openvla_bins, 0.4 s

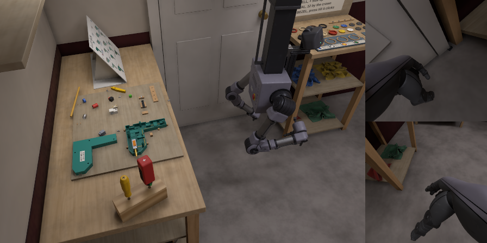R 771 110 2051, -34 32 88, 93 21 29, 96, tips 15 -12 123, 26 105 124, 5 106 125, -16 106 122, -40 102 103. L 618 -33 2569, 2 76 65, 17 64 -75, 19, tips 15 -23 124, 23 -70 126, 5 -44 74, -11 -40 66, -27 -37 59. Base. Camera 1846, -4 -73 -68

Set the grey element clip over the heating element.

128 128 128 128 128 128 255 128 128 128 128 128 128 128 128 128 128 128 128 128 128 128 169 106 164 189 164 175 50 128 128 128 128 128 128 128 128 128 128 128 128 128 128 128 128 128 128
